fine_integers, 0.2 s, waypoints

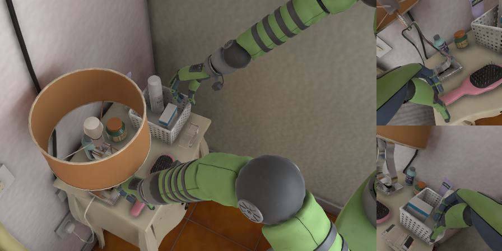R 703 -245 122, 8 12 -99, 98 15 10, 26, tips 15 20 147, 23 61 144, 6 62 144. L 676 86 54, -4 0 -100, -100 1 4, 46, tips 15 -11 146, 23 -71 143, 6 -71 144. Camera 344 423 1161, 25 -47 -84, -89 -46 -1
70311,-24455,12214,-20250,-23740,-2217,2645,1509,2007,14657,2326,6122,14403,645,6183,14391,67645,8579,5360,21967,-22119,-441,4572,1458,-1065,14617,2289,-7128,14349,597,-7145,14354

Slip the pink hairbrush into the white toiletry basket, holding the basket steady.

70383,-24418,11171,-20814,-22822,-1476,2635,1515,1998,14714,2342,6105,14404,565,6125,14403,68656,8502,3634,22037,-22092,-372,4570,1443,-1040,14601,2288,-7196,14371,596,-7163,14360
